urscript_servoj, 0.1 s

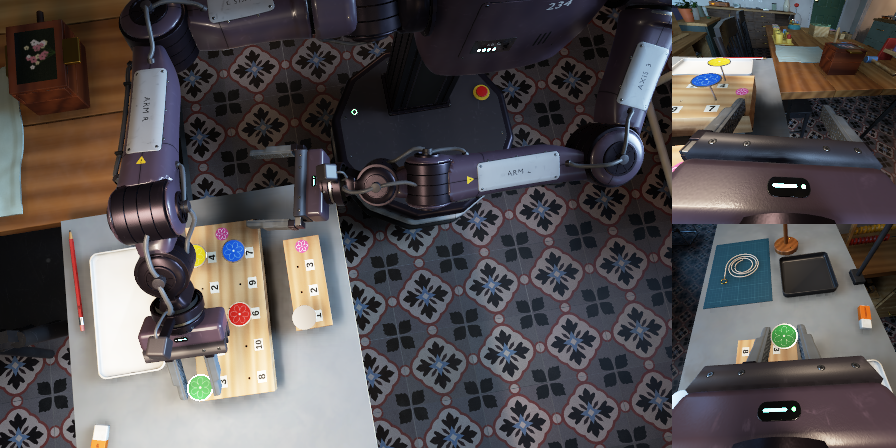R joints -45 85 59 94 -51 -3 -91, 572 -556 111, 79 -3 -62, -4 -100 0, 37. L joints 64 -17 -88 78 -19 -2 -118, 274 -440 52, -17 -95 -25, -98 18 -2, 110. Torso joints 537. Camera 531 -356 943, -19 4 -98, 16 99 1
servoj([-0.7855, 1.4793, 1.0217, 1.6349, -0.8985, -0.0585, -1.5926]) # right
rq_move(170) # right
servoj([1.1091, -0.2962, -1.5404, 1.3601, -0.3278, -0.0433, -2.0618]) # left
rq_move(0) # left
set_torso([0.537])

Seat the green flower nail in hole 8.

servoj([-0.7534, 1.4978, 1.0416, 1.6664, -0.9541, -0.0792, -1.5466]) # right
rq_move(254) # right
servoj([1.1074, -0.2979, -1.5404, 1.3526, -0.3430, -0.0423, -2.0482]) # left
